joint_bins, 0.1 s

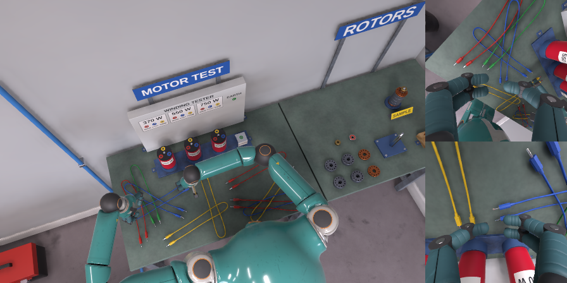R joints 115 14 -77 79 77 -82 -1, 473 170 63, 20 9 -98, -4 100 8, 22, tips 0 -20 129, 12 19 130, -12 19 130. L joints 128 118 -94 117 -67 83 -20, 401 402 195, 11 -19 -98, 70 -69 21, 22, tips 0 20 130, 12 -19 130, -12 -19 130. Torso joints 394. Base. Camera -50 162 1548, 42 -10 -90, -34 -94 -5

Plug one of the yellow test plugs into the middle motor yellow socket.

128 128 128 128 128 128 128 44 128 128 128 128 128 128 128 128 128 128 128 128 128 128 128 128 46 128 128 128 128 128 128 128 128 128 128 134 120 126
